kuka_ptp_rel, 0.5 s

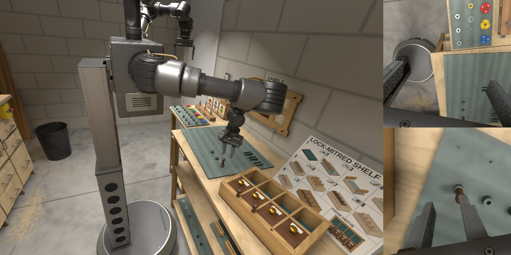R joints 86 32 -112 107 -67 -10 132, 464 -228 980, -1 0 -100, -53 85 0, 32. L joints 156 46 -137 111 -84 40 -150, 423 403 1371, 0 0 -100, 94 -33 0, 110. Torso joints 909. Base. Camera -40 -836 1519, 37 80 -47, 92 -38 8

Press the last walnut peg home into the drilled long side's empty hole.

R: PTP_REL {A1 -2.45, A2 -3.51, A3 0.21, A4 -3.72, A5 0.76, A6 -0.96, A7 -0.03}
L: PTP_REL {A1 0.05, A2 0.09, A3 -0.05, A4 0.02, A5 -0.03, A6 -0.03, A7 -0.08}
